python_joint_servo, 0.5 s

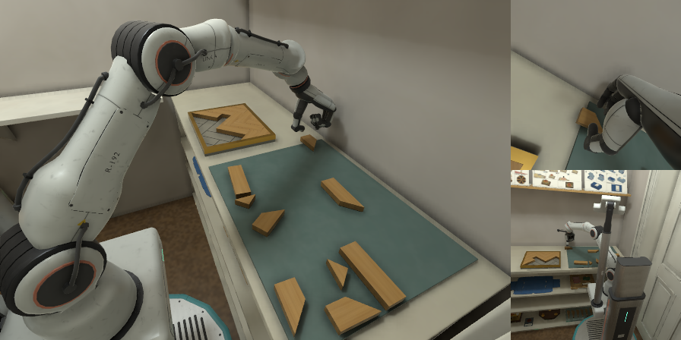R joints -29 40 66 -40 54 32, 769 334 903, -3 1 -100, 100 -7 -3, 26, tips 23 34 154, 23 100 156, 9 62 105, -14 57 94, -30 56 84. Torso joints 404. Base. Camera 272 -312 1326, 31 73 -61, 92 -39 0
arm.servo_j([-0.502, 0.692, 1.153, -0.691, 0.938, 0.561])
arm.gripper.move(0.026)
arm.move_thumb(0.023, 0.034, 0.154)
arm.move_index(0.023, 0.100, 0.156)
arm.move_middle(0.009, 0.062, 0.105)
arm.move_ring(-0.014, 0.057, 0.094)
arm.move_little(-0.030, 0.056, 0.084)
torso.move(0.404)
base.move(0.000, 0.000, 0.000)

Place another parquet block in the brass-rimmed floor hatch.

arm.servo_j([-0.478, 0.672, 1.232, -0.581, 0.769, 0.430])
arm.move_little(-0.031, 0.056, 0.084)
